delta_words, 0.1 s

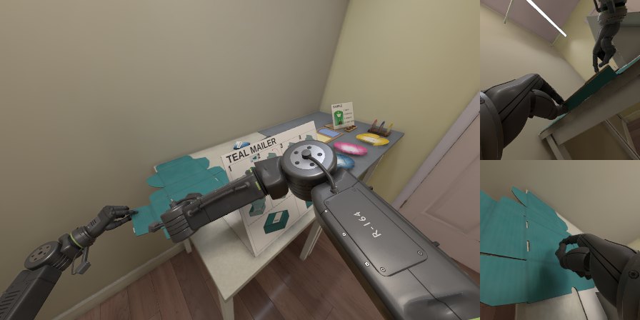R -155 453 362, -2 96 28, -8 -28 96, 0, tips 28 66 80, 24 93 102, 5 34 53, -8 32 49, -19 31 46. L -364 460 356, 55 50 67, -32 87 -38, 0, tips 13 -34 104, 14 -44 106, 5 -37 53, -8 -35 47, -18 -35 43. Base. Camera 1280, 0 55 83, 100 0 0

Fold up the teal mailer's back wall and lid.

R right 0t500500500i500500499m500500500r500500500l500500500 L left 12 down 2 near 10 tipaway 0 open 1t503477489i504523489m500500500r500500500l500500500 B500500500
